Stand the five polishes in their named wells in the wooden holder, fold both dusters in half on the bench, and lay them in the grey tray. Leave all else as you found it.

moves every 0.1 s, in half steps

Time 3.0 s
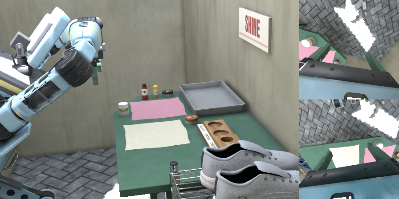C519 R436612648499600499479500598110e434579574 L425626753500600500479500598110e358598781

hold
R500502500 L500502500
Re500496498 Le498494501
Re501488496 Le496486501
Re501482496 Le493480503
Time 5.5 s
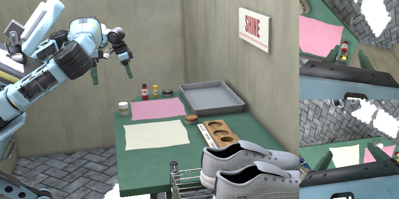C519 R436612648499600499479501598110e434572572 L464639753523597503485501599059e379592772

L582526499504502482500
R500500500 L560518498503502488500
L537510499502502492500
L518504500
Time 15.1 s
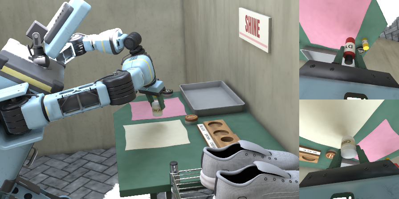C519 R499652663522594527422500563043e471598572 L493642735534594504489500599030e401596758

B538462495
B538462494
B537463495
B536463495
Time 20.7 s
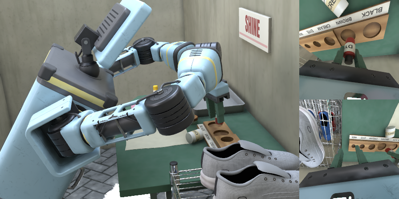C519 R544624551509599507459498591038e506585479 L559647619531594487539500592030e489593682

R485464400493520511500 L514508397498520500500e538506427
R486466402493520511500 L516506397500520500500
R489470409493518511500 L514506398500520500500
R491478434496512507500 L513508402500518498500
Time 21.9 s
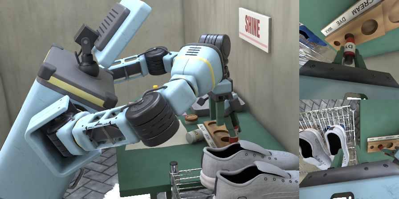C519 R541614525500600500476500597038e497584466 L565650582527594480560500580030e501597652

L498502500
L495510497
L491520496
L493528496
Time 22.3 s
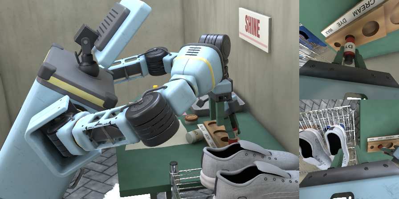C519 R541614525500600500476500597038e497584466 L564652581527594480560500580030e501598652

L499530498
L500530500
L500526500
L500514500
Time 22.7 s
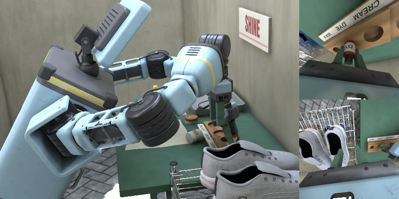C519 R541614525500600500476500597038e497584466 L564658581527594480560500580030e501601653

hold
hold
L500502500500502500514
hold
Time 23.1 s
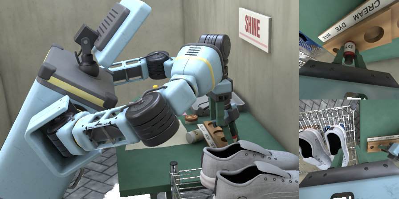C519 R541614525500600500476500597038e497584466 L564659581527594480560500580030e501602653

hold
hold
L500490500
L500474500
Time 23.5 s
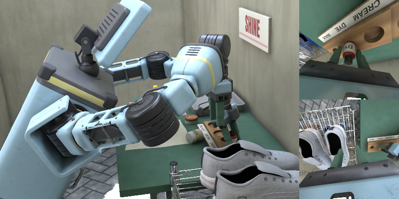C519 R541614525500600500476500597038e497584466 L564659581527594479561500579044e501601653

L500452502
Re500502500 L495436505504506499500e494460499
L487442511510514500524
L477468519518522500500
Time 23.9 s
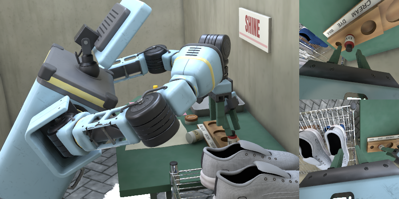C519 R541614525500600500476500597038e497584466 L563647582526595481565497576052e500595653

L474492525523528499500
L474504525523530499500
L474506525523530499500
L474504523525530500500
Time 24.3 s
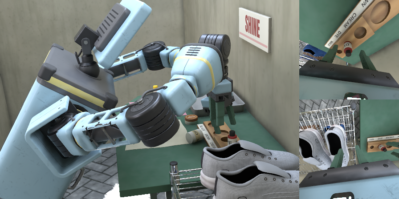C519 R541614525500600500476500597038e497584466 L557647587524597492579485559068e499592655

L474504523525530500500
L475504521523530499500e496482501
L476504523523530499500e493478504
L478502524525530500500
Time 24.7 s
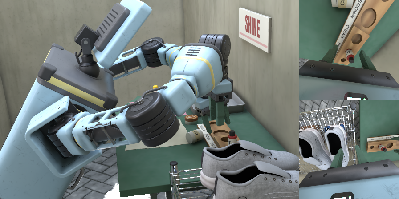C519 R541614525500600500476500597038e497584466 L551647592524597504590476536068e498588655

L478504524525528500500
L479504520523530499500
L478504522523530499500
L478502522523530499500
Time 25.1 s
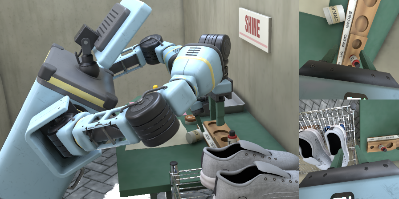C519 R541614525500600500476500597038e497584466 L547648596527595516595472511068e497586656

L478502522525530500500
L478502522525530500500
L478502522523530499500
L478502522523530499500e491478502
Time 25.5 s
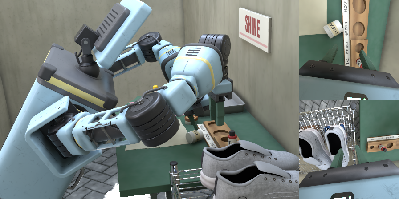C519 R541614525500600500476500597038e497584466 L542648601532591526595472484068e496583657

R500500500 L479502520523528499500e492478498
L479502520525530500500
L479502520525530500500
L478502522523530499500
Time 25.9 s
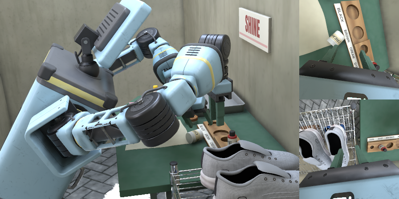C519 R541614525500600500476500597038e497584465 L537649605539586534588477458068e494579657

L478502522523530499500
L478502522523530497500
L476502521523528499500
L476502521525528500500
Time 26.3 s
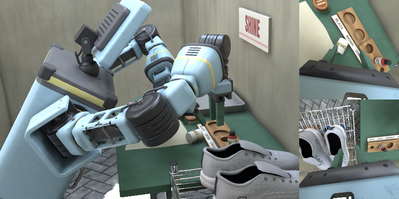C519 R541614525500600500476500597038e497584465 L532649610548579539576485436068e493576659

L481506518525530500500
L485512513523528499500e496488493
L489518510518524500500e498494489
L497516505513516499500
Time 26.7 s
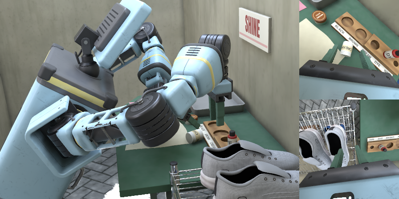C519 R541614525500600500476500597038e497584466 L529651613555573541563496422068e492574658

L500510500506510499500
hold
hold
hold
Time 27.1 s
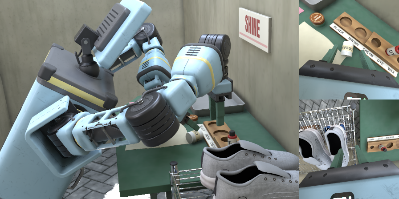C519 R541614525500600500476500597038e497584466 L529653613558571540557500418068e492575657

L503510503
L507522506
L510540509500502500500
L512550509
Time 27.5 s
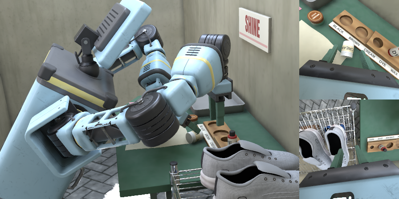C519 R541614525500600500476500597038e497584466 L530658614558571540557500418068e494578657

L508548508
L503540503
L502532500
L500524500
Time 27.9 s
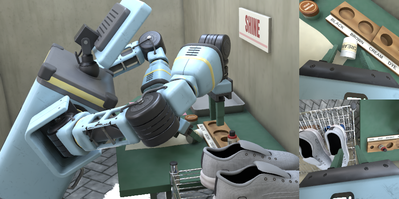C519 R541614525500600500476500597038e497584466 L531666615558571540557500418068e496584656

L500514500
L500504500
hold
L500500500500502500470
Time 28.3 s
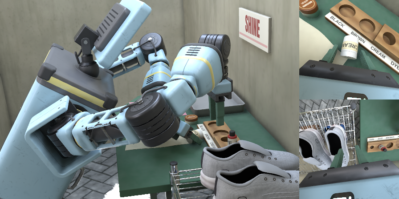C519 R541614525500600500476500597038e497584466 L531668615558571540557500418068e497585656

hold
L500500500500500500500
hold
hold
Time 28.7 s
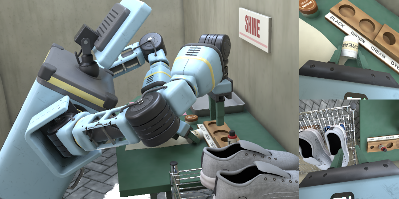C519 R541614525500600500476500597038e497584466 L531668615558571540556500417043e497585656

hold
L500500500500500500493
L500500500500500500504
hold
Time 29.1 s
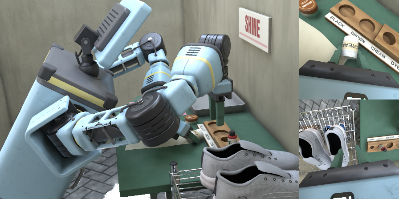C519 R541614525500600500476500597038e497584466 L531668615558571540556500417043e497585656

hold
hold
hold
L500484500e494484499
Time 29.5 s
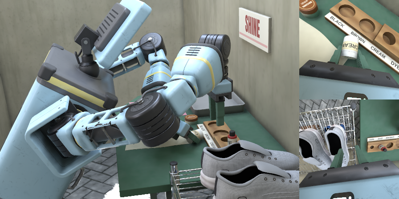C519 R541614525500600500476500597038e497584466 L531668615558571540556500417043e497585656

L500464500
L500434498
L502412499498498501500e479470536
L507418497491494504500e482484543
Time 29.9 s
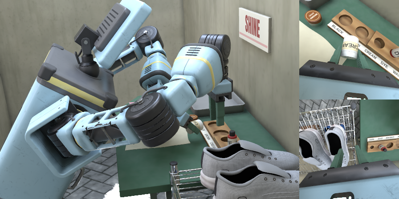C519 R541614525500600500476500597038e497584466 L531655615558571539556499417043e493578660

L513442497483488504500
L518470492476484507500
L519494488473480508500
L520506486471480510500
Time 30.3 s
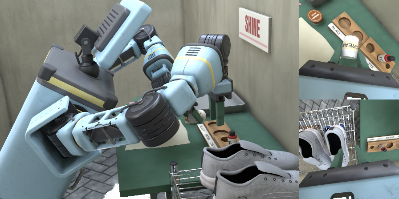C519 R541614525500600500476500597038e497584466 L534648614551579534564491424043e491578666

L519508488469480509500
L519506488469480509500
L517506488469480509500
L517506488469480509500
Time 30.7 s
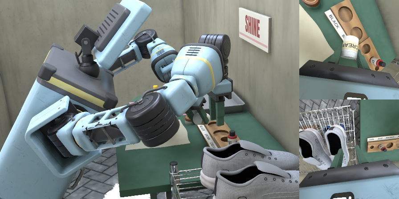C519 R541614525500600500476500597038e497584466 L539649611540589520577479440043e492584671

L517506488469480509500
L517504488471480510500e500520516
L517504488471480510500e498516516
L518504486469480509500
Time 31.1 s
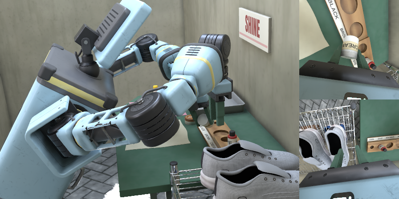C519 R541614525500600500476500597038e497584466 L543650608532595505587473458043e492588675

L515504487469480509500
L517502488469480509500
L517502488471480510500
L518502486471480510500
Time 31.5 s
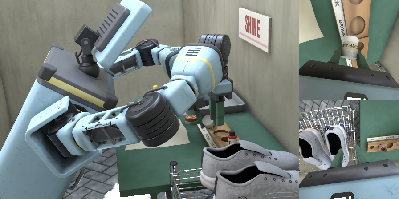C519 R541614525500600500476500597038e497584466 L546651605526596487593472479043e492594678

L520502486470480507500
L520502486469480509500
L517500488469480509500
L520500486469480509500e497522512
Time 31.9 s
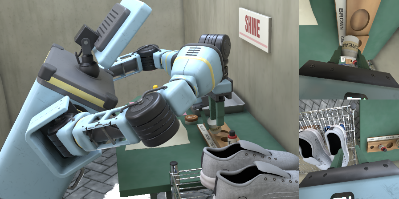C519 R541614525500600500476500597038e497584466 L551652603523592469597475499043e491601681

L520500486471480510500
L522500487471480510500
L522500487469480509500
L524500487469480509500
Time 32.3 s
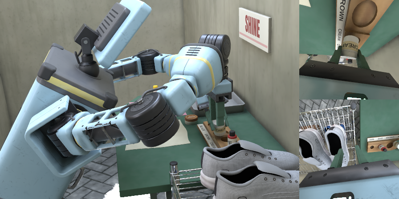C519 R541614525500600500476500597038e497584465 L555652600523585452597484519043e491606683

L524500487469480509500
L524498487471480510500
L521498489473482508500
L516498492478486505500
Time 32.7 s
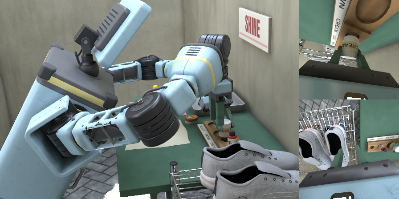C519 R541614525500600500476500597038e497584465 L560652597526575439594496535043e490613685

L512500495485492503500
L507500497493496503500
hold
hold
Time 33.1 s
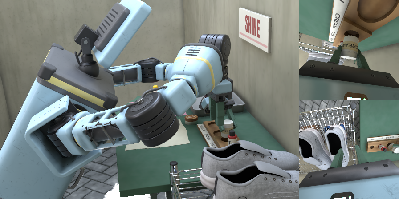C519 R541614525500600500476500597038e497584465 L562652597527571435592500539043e490615685

L498498500
L498500500
L498510500e500498502
L498520500e497502503
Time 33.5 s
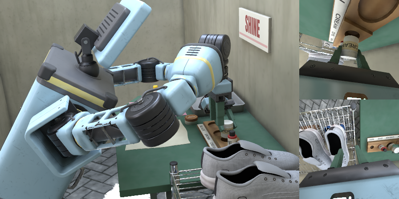C519 R541614525500600500476500597038e497584466 L562652596527571435592500539043e490615685

L498526500
L500528500
L500530500
L500524500
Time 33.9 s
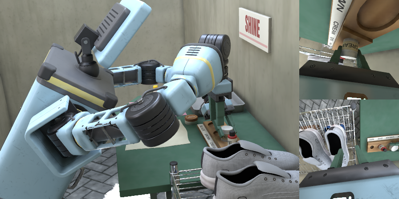C519 R541614525500600500476500597038e497584466 L561658596527571435592500539043e490618685

L500514500
hold
hold
L500502500500500500513
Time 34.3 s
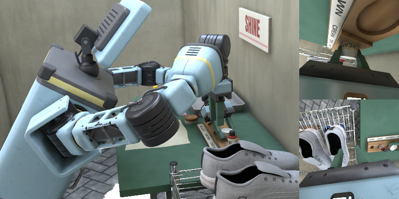C519 R541614525500600500476500597038e497584466 L561660596527571435592500539043e490619685

hold
hold
hold
L500490500
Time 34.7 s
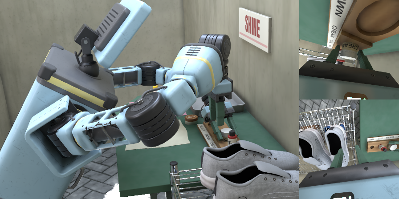C519 R541614525500600500476500597038e497584465 L561660596527571435592500539056e490619685

L500474502
L496462516502498500529
L489462538503494505500
L480472567504488507500e470470546
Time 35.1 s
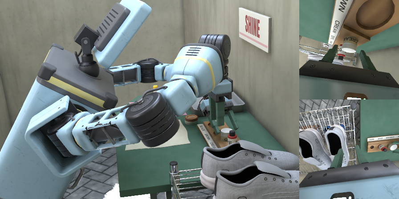C519 R541614525500600500476500597038e497584465 L560654600528572436591501541075e488615688

L474488591508484510500e457472560
L469500604509484513500e448480564
L468506610509482513500e444486561
L468504608509482513500e446488553
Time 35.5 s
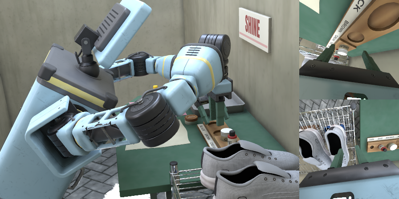C519 R541614525500600500476500597038e497584466 L555652619529577443586505550085e477611701

L468506608511482513500e445488549
L468506610511482513500e441490548
L468504610511480513500e443492542
L468502608511480515500e447492535
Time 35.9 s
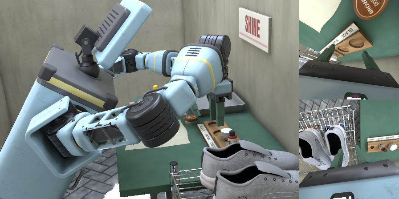C519 R541614525500600500476500597038e497584466 L547653642529583453578508563085e465609711

L468502608509482513500e443492534
L466506607509482513500
L466506609511480513500
L468502610511480513500
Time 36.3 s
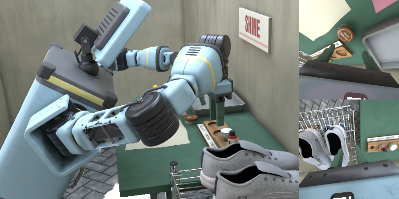C519 R541614525500600500476500597038e497584465 L539654668526590465565510575085e453608717

L468504610511480515500
L468504608511480515500
L468502610511480513500e464494514
L466502609511480513500e464492512
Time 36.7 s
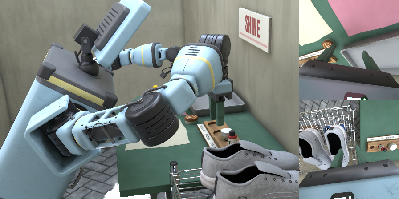C519 R541614525500600500476500597038e497584465 L531655692521595475552510585085e444607720

L466502609511480513500
L466504607511482513500
L466504607511482513500
L466502609509480513500
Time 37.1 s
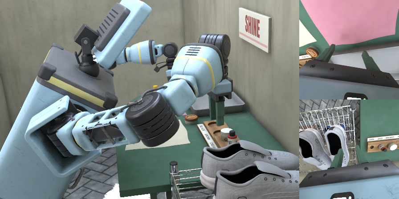C519 R541614525500600500476500597038e497584465 L523655715515598485538508592085e438608722

L466502609509480513500
L466504609511482513500
L466504607511482513500e502494500
L467502605512482511500e508492500
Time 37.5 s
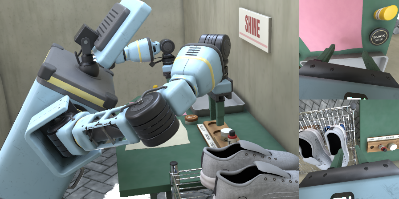C519 R541614525500600500476500597038e497584465 L515656739507600493524505597085e437607722

L470500600510482511500e513494497
L474502582508486508500e517498496
L483500556507492506500e515498497
L491500531505496503500e511498498
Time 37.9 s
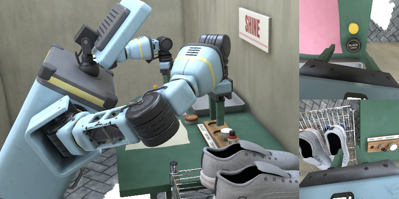C519 R541614525500600500476500597038e497584465 L509656756501600499514501599085e440607721

L497500512501498502500e506498499
Le502498499
hold
hold
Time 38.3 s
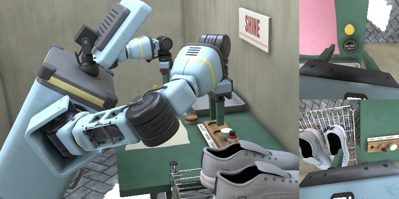C519 R541614525500600500476500597038e497584466 L508656758500600500513500599085e441606721

hold
L503510503
L504522507
L504536507
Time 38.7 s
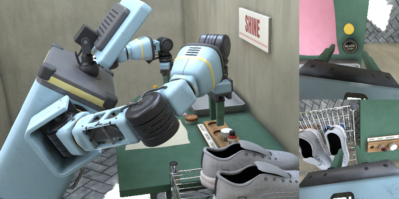C519 R541614525500600500476500597038e497584465 L509658758500600500513500599085e441607721

L503546505
L501542502
L500528502
L500514500
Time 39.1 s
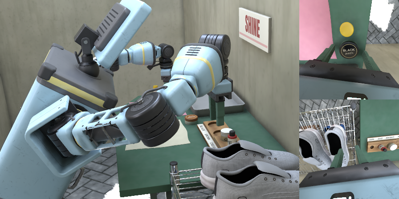C519 R541614525500600500476500597038e497584466 L509667759500600500513500599085e442610721

L500504500
hold
L500500500500500500466
hold
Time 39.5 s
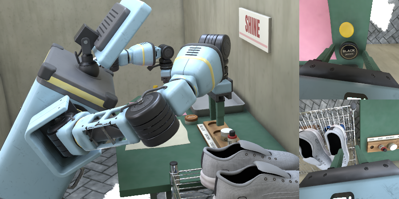C519 R541614525500600500476500597038e497584465 L509667759500600500513500599084e442610721

hold
hold
hold
hold
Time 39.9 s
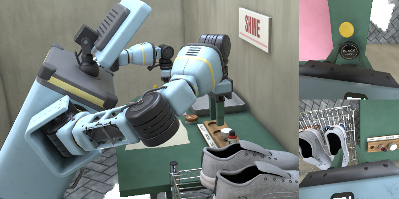C519 R541614525500600500476500597038e497584465 L509667759500600500513500599056e442610721

L500500500500500500493
L500500500500500500504
hold
hold
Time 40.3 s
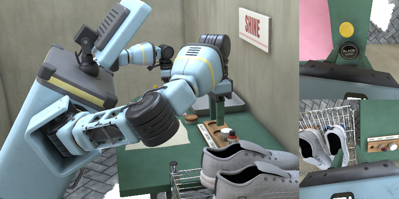C519 R541614525500600500476500597038e497584465 L509667759500600500513500599056e442610721

hold
hold
L500484500
L500462498
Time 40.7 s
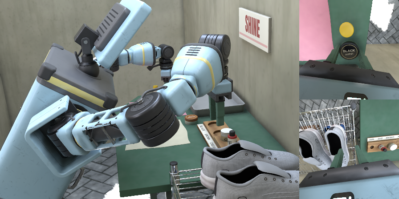C519 R541614525500600500476500597038e497584465 L509666759500600500513500599056e442609721

L505438487
L511426470
L523444440
Re500502500 L533472413e500486500
